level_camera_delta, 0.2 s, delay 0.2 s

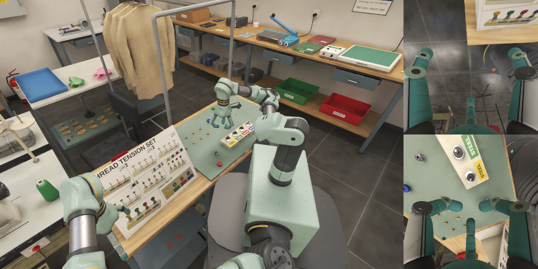R 94 714 881, 0 100 0, -23 0 -97, 33, tips 0 -25 132, 21 12 132, -22 12 133. L -298 658 282, 0 100 0, 32 0 95, 142, tips 0 82 147, 71 -41 147, -71 -41 147. Base. Camera 1664, -2 66 75, 100 3 0

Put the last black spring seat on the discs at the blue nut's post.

R402527518501512500501t500500500i500500500m500500500 L500500500500500500500 B500500500
